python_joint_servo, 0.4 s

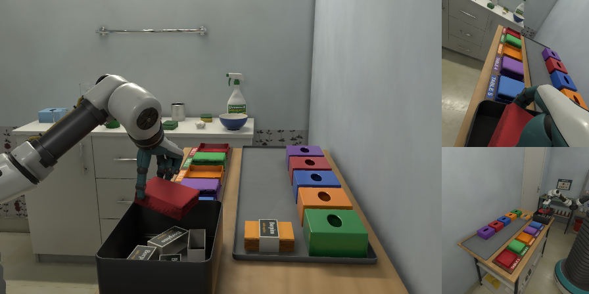R joints 25 31 102 61 -94 -22, 496 -288 162, -9 13 -99, 75 66 2, 74, tips 15 0 125, 24 89 125, 6 90 125, -10 43 56, -22 42 51. Torso joints 399. Base. Camera 275 -1109 486, 41 87 -28, 91 -42 -1
arm.servo_j([0.435, 0.544, 1.775, 1.070, -1.640, -0.392])
arm.gripper.move(0.074)
arm.move_thumb(0.015, 0.000, 0.125)
arm.move_index(0.024, 0.089, 0.125)
arm.move_middle(0.006, 0.090, 0.125)
arm.move_ring(-0.010, 0.043, 0.056)
arm.move_little(-0.022, 0.042, 0.051)
torso.move(0.399)
base.move(0.000, 0.000, 0.000)

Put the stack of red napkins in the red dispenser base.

arm.servo_j([0.568, 0.343, 1.618, 0.829, -1.699, -0.674])
arm.gripper.move(0.060)
arm.move_thumb(0.015, 0.012, 0.126)
arm.move_index(0.024, 0.084, 0.125)
arm.move_middle(0.006, 0.085, 0.125)
arm.move_little(-0.021, 0.041, 0.051)
